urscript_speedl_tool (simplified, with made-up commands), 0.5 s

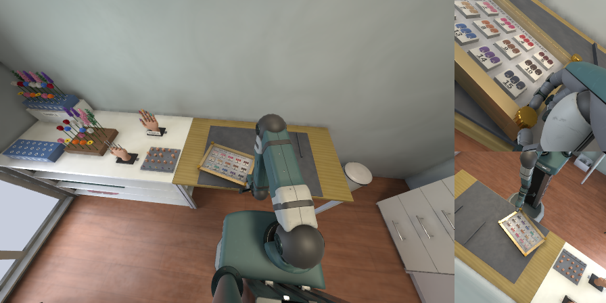R 124 927 373, -18 98 3, 14 0 99, 16, tips 15 25 107, 19 68 108, 6 44 67. Base. Camera 967, 0 83 56, 100 0 0

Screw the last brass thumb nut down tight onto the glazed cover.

speedl(in_tool([0.007, 0.001, -0.037, 0.00, 0.00, 0.00]), a=5)
rq_move(212)
set_thumb([0.002, -0.002, -0.002])
set_index([-0.002, 0.000, -0.001])
set_middle([0.000, -0.001, 0.009])
set_base([0.000, 0.000, 0.000])
